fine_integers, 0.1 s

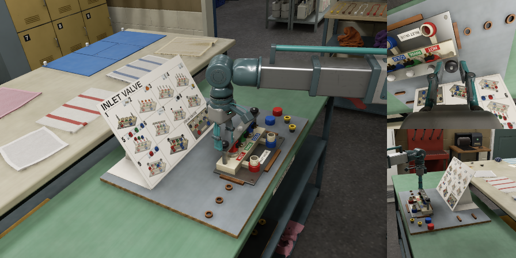R 681 227 131, 0 0 -100, 24 97 0, 36. Camera 288 939 709, 48 -69 -54, -85 -52 -9
68113,22668,13130,3718,31190,-14,3573

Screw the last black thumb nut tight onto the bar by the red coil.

68093,22668,13115,-2165,31334,-12,1677
